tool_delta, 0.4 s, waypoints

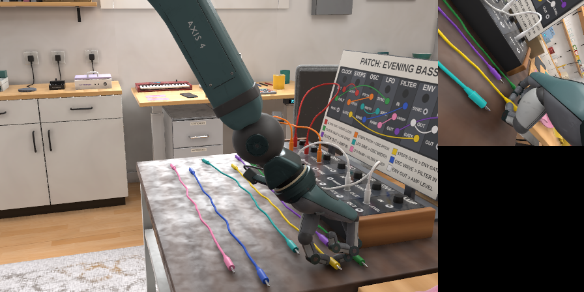R 175 370 595, 5 97 -25, 98 0 19, 0, tips 18 36 106, 19 56 108, 6 44 67. Camera 1188, 0 28 96, 100 1 0

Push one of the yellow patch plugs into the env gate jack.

R496500489498501502501t500504498i501494497m500501496
